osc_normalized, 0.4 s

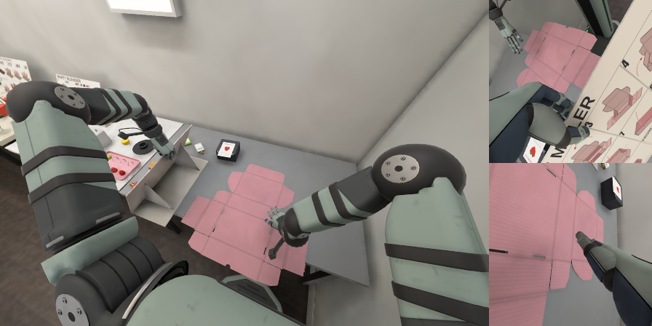R 369 -27 915, 4 -34 -94, 70 68 -22, 25, tips 46 87 63, 22 120 81, 4 129 86, -15 122 82. L 428 515 1049, 7 36 -93, 16 92 37, 17, tips 12 -20 104, 18 -49 106, 3 -50 105, -11 -51 102. Base. Head 22 50. Camera 126 32 1560, 59 24 -77, 37 -93 0

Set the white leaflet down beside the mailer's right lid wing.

[0.000, 0.000, 0.000, 0.000, 0.000, 0.000, 0.37, 0.000, 0.000, 0.000, 0.000, 0.000, 0.000, 0.000, 0.000, 0.000, 0.000, 0.000, 0.000, 0.000, 0.000, 0.000, 0.000, 0.000, 0.000, 0.75, -0.001, -0.007, 0.001, 0.000, 0.022, 0.001, 0.000, 0.028, 0.001, 0.000, 0.038, 0.001, 0.000, 0.000, 0.000, 0.000, 0.000]
